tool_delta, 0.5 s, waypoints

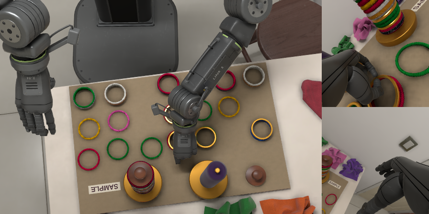R -207 901 236, 0 100 0, 2 0 -100, 81, tips 13 -10 103, 18 89 104, 3 90 105, -11 90 102, -24 88 86. L 60 1356 221, 0 100 -1, -1 1 100, 1, tips 14 -29 90, 16 -47 92, 6 -37 54, -8 -35 48, -18 -34 44. Camera 1370, 1 97 25, 100 -1 0

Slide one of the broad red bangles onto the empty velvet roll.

R500500500500500500500 L500500461500501500513t500508501i499490500m500501507r500501505l500500504
